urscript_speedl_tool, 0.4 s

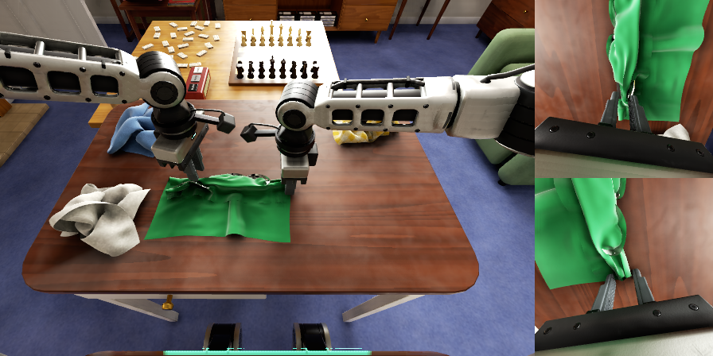R 49 448 308, 0 100 0, 0 0 100, 30. L -151 409 312, 0 100 -1, -26 -1 -97, 18. Base. Head 0 54. Camera 1262, 0 81 58, 100 0 0

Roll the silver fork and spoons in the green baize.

speedl(in_tool([0.000, 0.000, -0.010, 0.00, 0.00, 0.00]), a=5) # right
rq_move(162) # right
speedl(in_tool([-0.010, 0.005, -0.001, 0.00, 0.00, -0.22]), a=5) # left
rq_move(222) # left
set_base([0.000, 0.000, 0.000])
set_head([0.00, 0.00])
